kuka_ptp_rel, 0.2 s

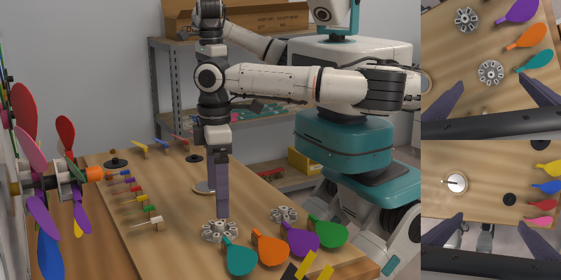R joints 120 39 -91 109 -62 99 -105, 376 -148 203, 1 0 -100, -6 -100 0, 127. L joints 105 37 -98 82 -79 93 27, 530 217 101, 0 0 -100, 29 96 0, 128. Torso joints 211. Base. Camera 884 1029 533, -37 -87 -33, -91 40 -4

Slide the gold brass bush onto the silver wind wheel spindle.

R: PTP_REL {A1 -0.93, A2 3.72, A3 -1.90, A4 -5.40, A5 -3.98, A6 1.69, A7 -4.36}
R: GRIP(92.5)
L: PTP_REL {A1 -2.30, A2 0.67, A3 -0.66, A4 1.10, A5 -1.37, A6 -2.57, A7 0.30}
L: GRIP(88.0)
